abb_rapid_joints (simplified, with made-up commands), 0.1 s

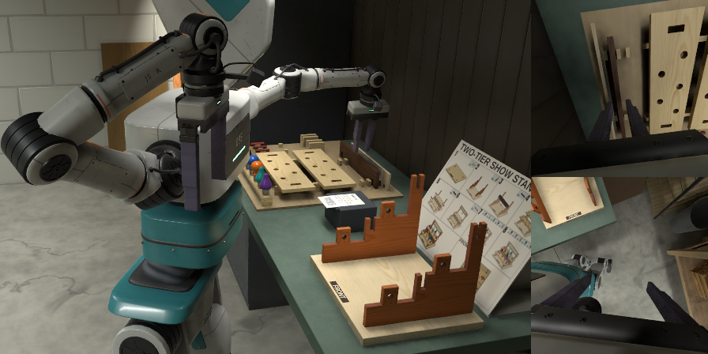R joints 27 119 29 122 149 -115 47, 180 -320 371, 0 0 -100, 0 -100 0, 128. L joints 108 75 -113 45 86 -89 -91, 368 752 105, -10 17 -98, -87 -50 0, 30. Torso joints 392. Base. Camera 498 -1253 786, -21 90 -37, 97 23 2
T_ROB_R: MoveAbsJ [27.0,119.0,29.3,122.0,149.4,-115.4,47.5], v10, fine, tool0;
T_ROB_R: g_MoveTo 128.0;
T_ROB_L: MoveAbsJ [107.9,74.9,-112.7,44.6,85.9,-89.2,-91.4], v10, fine, tool0;
T_ROB_L: g_MoveTo 29.9;
Set_torso [391.6];
Set_base [0.0,0.0,0.0];

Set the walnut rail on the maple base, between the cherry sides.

T_ROB_L: MoveAbsJ [106.6,74.4,-112.8,43.1,86.0,-87.9,-93.5], v100, fine, tool0;
